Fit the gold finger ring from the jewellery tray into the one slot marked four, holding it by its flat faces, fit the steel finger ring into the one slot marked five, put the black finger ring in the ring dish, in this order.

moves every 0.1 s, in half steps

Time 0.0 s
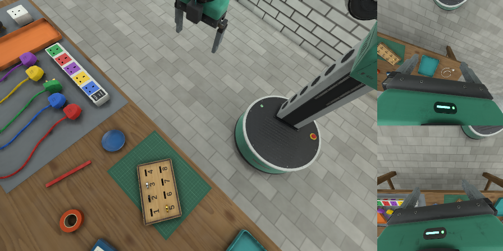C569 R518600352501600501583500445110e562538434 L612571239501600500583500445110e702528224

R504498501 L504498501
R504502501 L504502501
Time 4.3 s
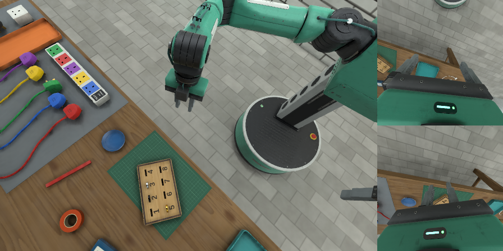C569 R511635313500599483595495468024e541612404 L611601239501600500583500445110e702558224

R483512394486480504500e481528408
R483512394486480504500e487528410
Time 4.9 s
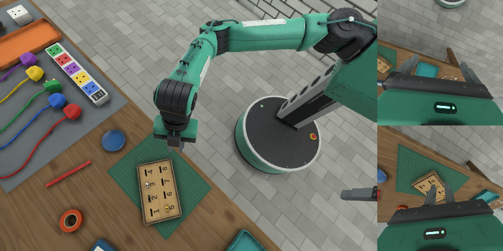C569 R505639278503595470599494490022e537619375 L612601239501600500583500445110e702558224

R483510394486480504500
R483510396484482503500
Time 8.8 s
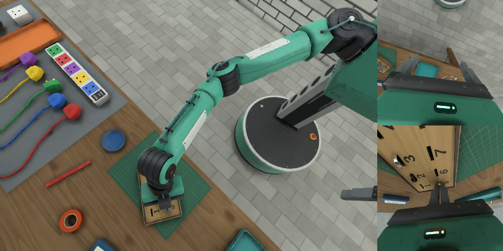C569 R500659238511587451598500522005e545627341 L612601239501600500583500445110e702558224

R504478501
R504468501
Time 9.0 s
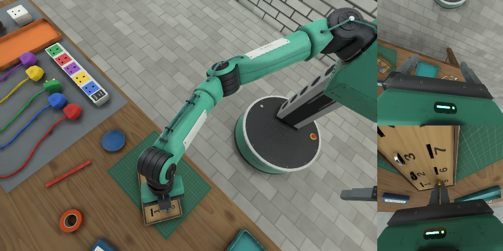C569 R500657238511587451598500522005e545626341 L612601239501600500583500445110e702558224

R501466504
R489468520
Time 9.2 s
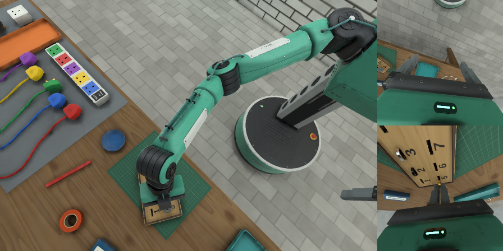C569 R500654238511587451598500522005e545625341 L612601239501600500583500445110e702558224

R475474538
R461484563
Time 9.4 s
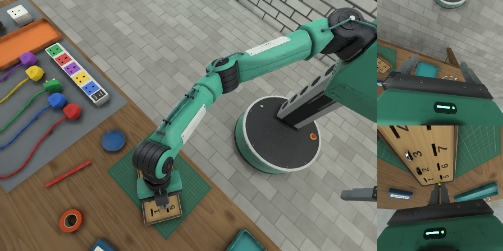C569 R497651242511587451598500522005e544624344 L612601239501600500583500445110e702558224

R450492578
R443496587
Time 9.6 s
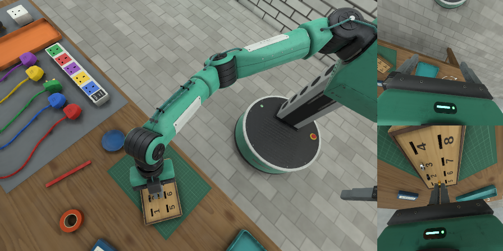C569 R492651250511587451598500522005e542623349 L612601239501600500583500445110e702558224

R446498584
R457512570
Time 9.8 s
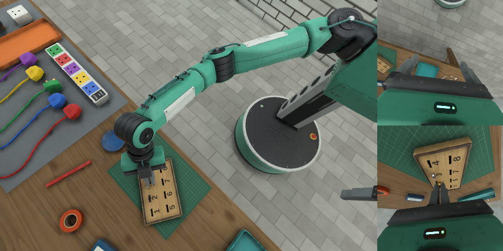C569 R485651259511587451598500522005e541623354 L612601239501600500583500445110e702558224

R472524550
R485518527
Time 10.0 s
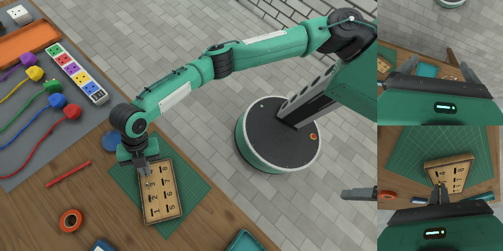C569 R482653265511586451597500522005e540624357 L612601239501600500583500445110e702558224

hold
hold
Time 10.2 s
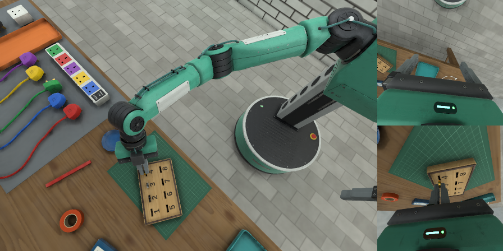C569 R481654266511587451598500522005e540624357 L612601239501600500583500445110e702558224

hold
R504502499
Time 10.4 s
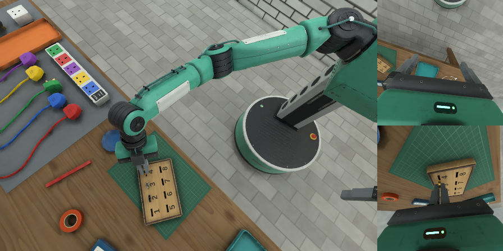C569 R481654266511587451598500522005e540624357 L612601239501600500583500445110e702558224

R504506499499498502500
R504508499
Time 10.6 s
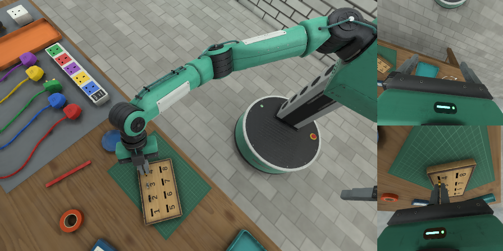C569 R481655266511587451597500523005e540625357 L612601239501600500583500445110e702558224

R502506501
R502506501
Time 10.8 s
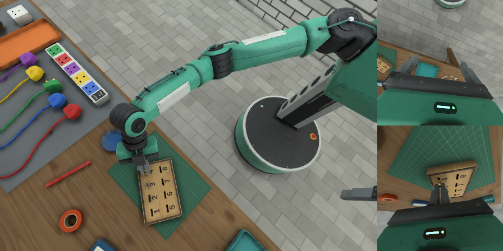C569 R481656266511587451597501523005e540625357 L612601239501600500583500445110e702558224

R504508501e499498496
R504510501
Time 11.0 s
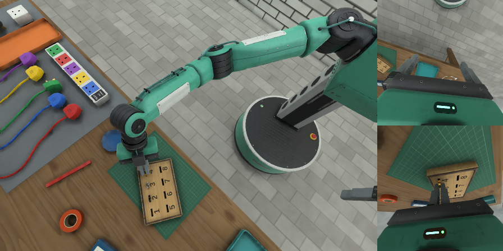C569 R481658266511587451597501523005e540625358 L612601239501600500583500445110e702558224

R504510501
hold
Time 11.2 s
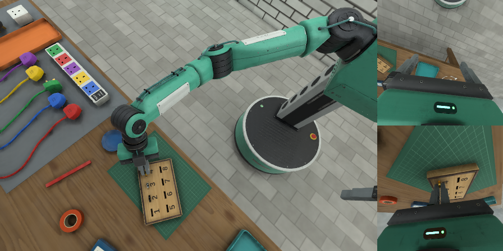C569 R481659266511587451597501523005e540625358 L612601239501600500583500445110e702558224

hold
R502496501
hold
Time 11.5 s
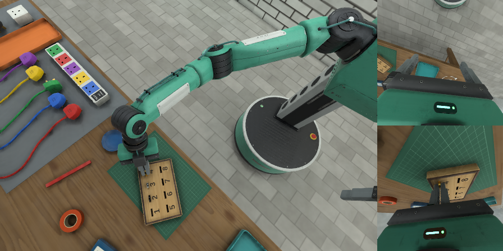C569 R481659266511587451597501523005e540626358 L612601239501600500583500445110e702558224

R504498501500500500517
hold
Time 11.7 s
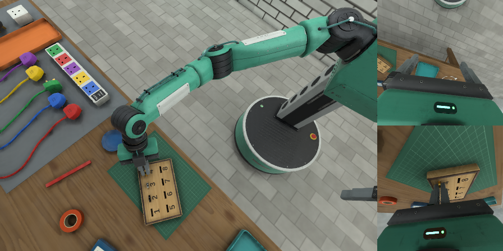C569 R481659266511587451597500523005e540626358 L612601239501600500583500445110e702558224

hold
hold
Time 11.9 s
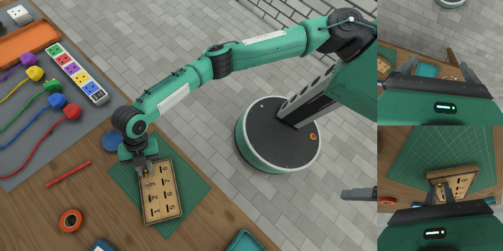C569 R481659266511587451597500523022e540626358 L612601239501600500583500445110e702558224

R502494501
R502478501
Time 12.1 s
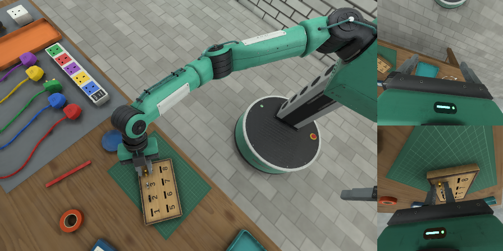C569 R481659266511587451597500523022e540626358 L612601239501600500583500445110e702558224

R505464497
R508460482
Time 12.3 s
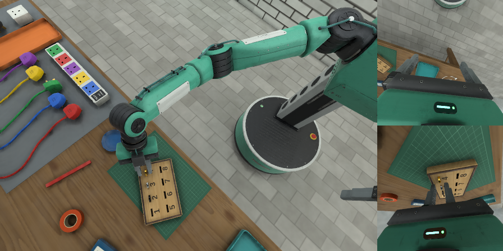C569 R481655265511587451597500523022e540624358 L612601239501600500583500445110e702558224

R512468464
R515488452
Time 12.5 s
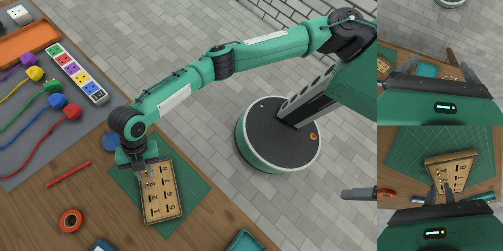C569 R482652260511587451597500523022e540622354 L612601239501600500583500445110e702558224

R514506456
R510508474
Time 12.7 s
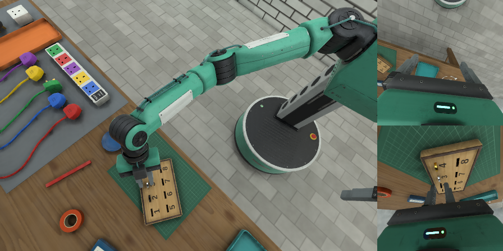C569 R483654256511587451597500523022e541622349 L612601239501600500583500445110e702558224

R504500493
hold
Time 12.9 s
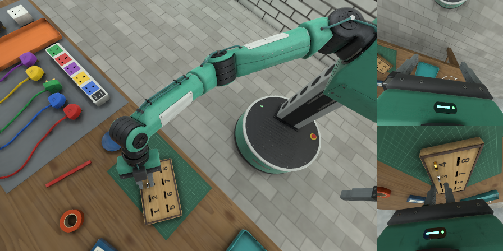C569 R483654256511587451597500523022e542622348 L611601239501600500583500445110e702558224

hold
R504514499
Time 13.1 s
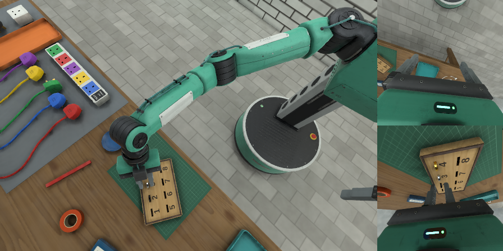C569 R483654255511587451597501523022e542622348 L612601239501600500583500445110e702558224

R504528499
R504526501
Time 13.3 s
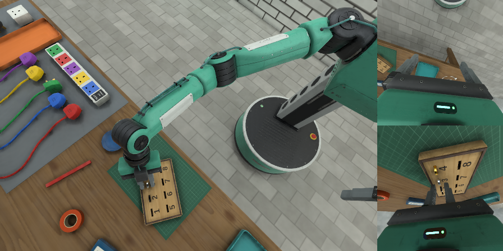C569 R484658255511587451597500523022e542623348 L612601239501600500583500445110e702558224

R501512503
hold
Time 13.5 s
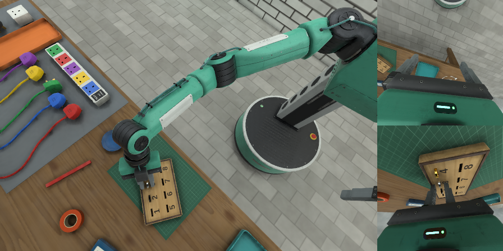C569 R483659255511587451597500523022e542624349 L612601239501600500583500445110e702558224

R504498501
R504498501500500500478
hold
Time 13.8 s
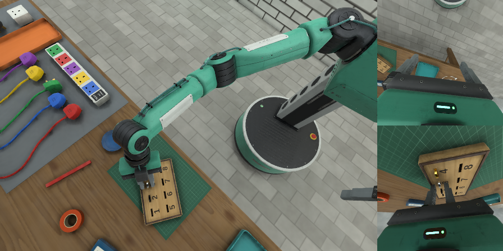C569 R483659255511587451597500523022e542624349 L612601239501600500583500445110e702558224

hold
hold
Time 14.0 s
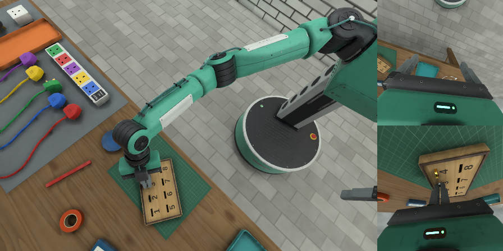C569 R483659256511587451597500523005e542624349 L612601239501600500583500445110e702558224

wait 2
R504488501
R504478501
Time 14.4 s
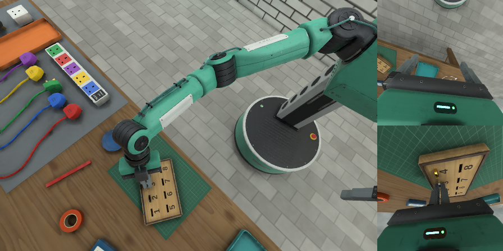C569 R484659255511587451597500523005e542624349 L612601239501600500583500445110e702558224

R504468501
R505464497
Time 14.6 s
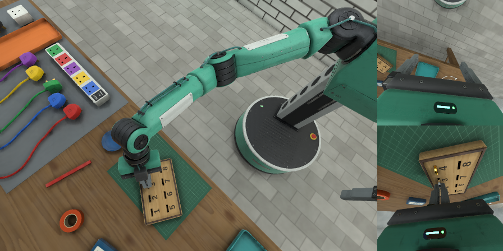C569 R484656256511587451597500523005e542623349 L612601239501600500583500445110e702558224

R514466488
R526474477
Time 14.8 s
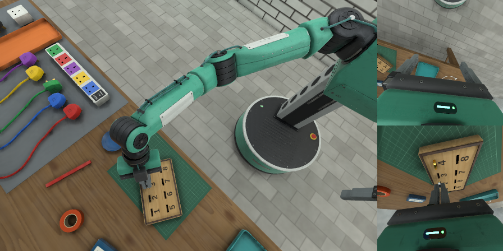C569 R484652254511587451597500523005e542622348 L612601239501600500583500445110e702558224

R539486462
R549494453
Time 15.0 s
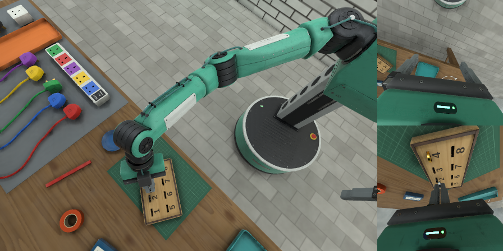C569 R488651251511587451597500523005e542622346 L612601239501600500583500445110e702558224

R554502448e509506471
R554506448e509504471
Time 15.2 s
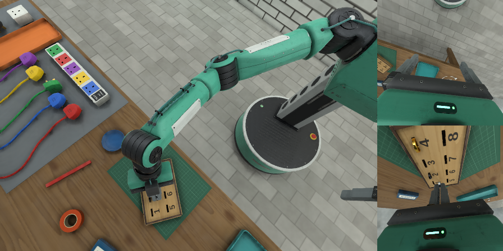C569 R494651245511587451597500523005e543623344 L612601239501600500583500445110e702558224

R545514458
R533520470
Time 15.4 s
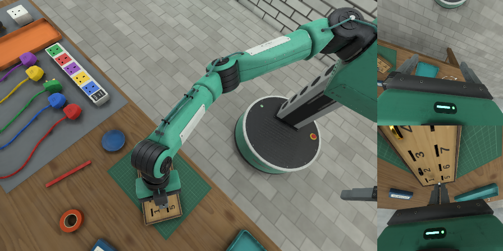C569 R498653240511587451597501523005e544624342 L612601239501600500583500445110e702558224

R519514485
R508502496
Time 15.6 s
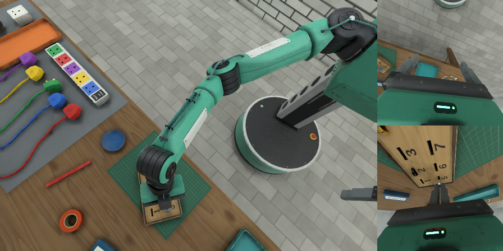C569 R501655238511587451597500523005e545625341 L612601239501600500583500445110e702558224

R502496501500500500500
hold
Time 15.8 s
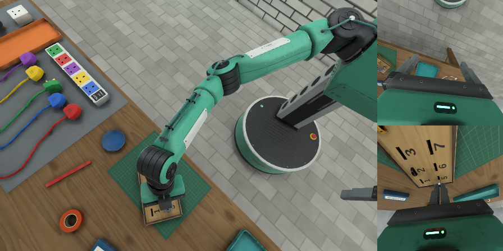C569 R500655238511587451597500523005e545625341 L612601239501600500583500445110e702558224

hold
R504500501
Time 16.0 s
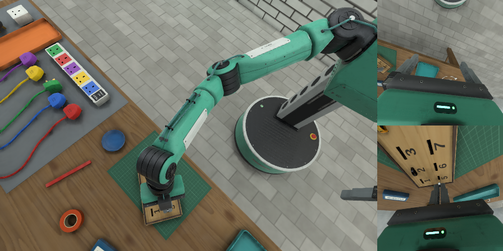C569 R500655238511587451597500523005e545625341 L612601239501600500583500445110e702558224

R502504501
R501506503
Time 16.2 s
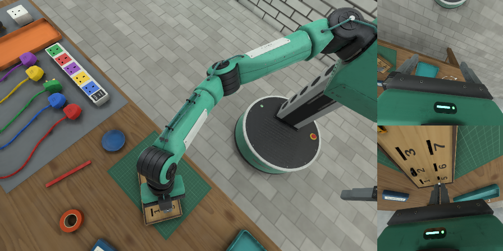C569 R500656238511587451597500523005e545625341 L612601239501600500583500445110e702558224

R502506501
R504506501
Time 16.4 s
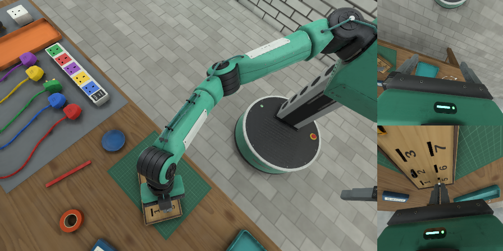C569 R500657238511587451597500523005e545626341 L612601239501600500583500445110e702558224

R504508501
R502510501
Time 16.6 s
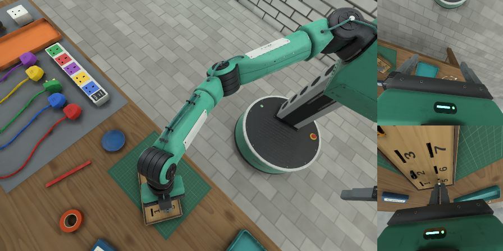C569 R500658238511587451597500523005e545626341 L612601239501600500583500445110e702558224

R502510501
R504506501
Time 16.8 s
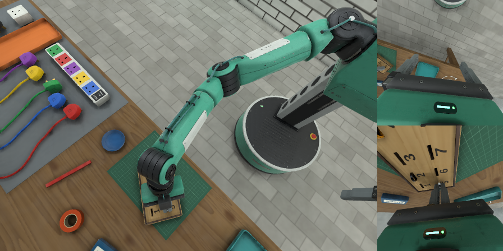C569 R500659238511587451597500523005e545627341 L612601239501600500583500445110e702558224

hold
hold
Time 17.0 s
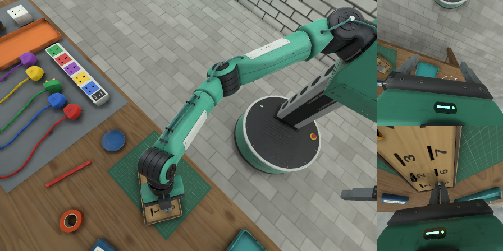C569 R500659238511586451597500523005e545627341 L612601239501600500583500445110e702558224

hold
R504500501502500501517
hold
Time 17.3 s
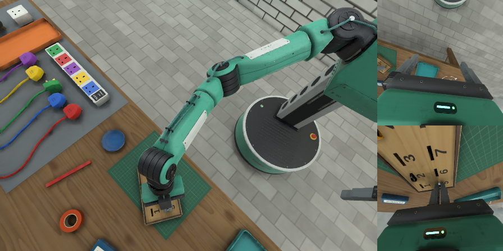C569 R500659238511587451597501523006e545627341 L612601239501600500583500445110e702558224

hold
hold
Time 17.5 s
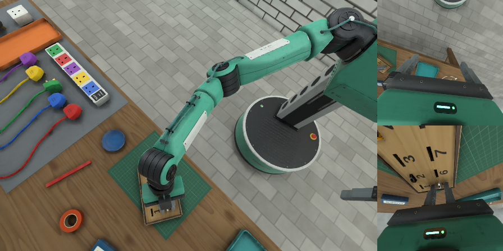C569 R500660238511587452597500523022e545627341 L612601239501600500583500445110e702558224

R502486501
R502470501
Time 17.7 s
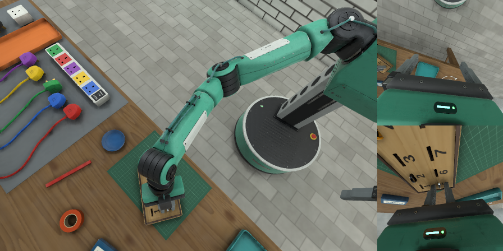C569 R500659238511587452597500523022e545627341 L612601239501600500583500445110e702558224

R496460505
R484462512
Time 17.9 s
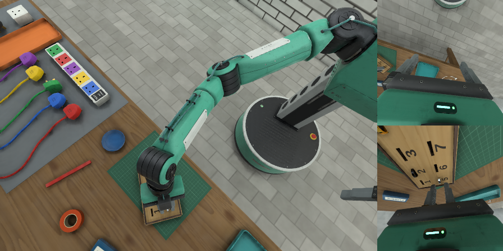C569 R500655238511587452597500523022e545625341 L612601239501600500583500445110e702558224

R464472520
R449484530
